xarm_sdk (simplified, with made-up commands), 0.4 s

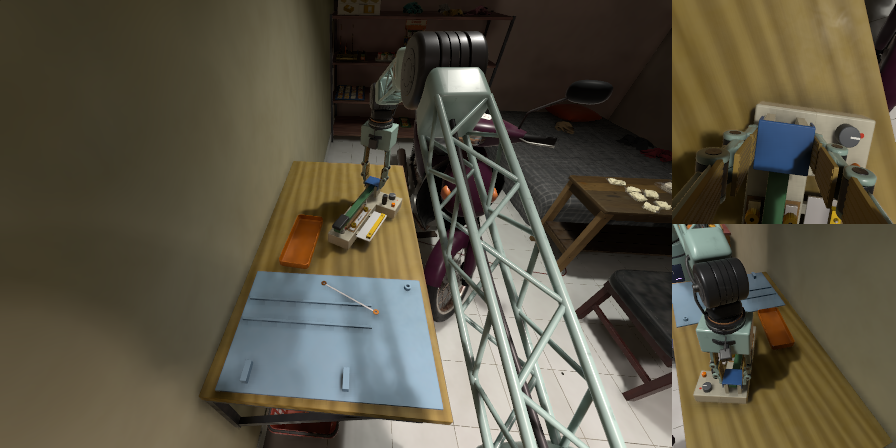R 1043 137 127, -1 0 -100, -42 -91 0, 59. Camera 62 217 760, 73 6 -68, 9 -100 0
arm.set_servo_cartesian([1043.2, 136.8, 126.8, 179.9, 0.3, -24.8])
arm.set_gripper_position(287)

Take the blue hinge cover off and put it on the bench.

arm.set_servo_cartesian([1044.0, 136.9, 131.1, 179.3, 1.3, -24.8])
arm.set_gripper_position(241)
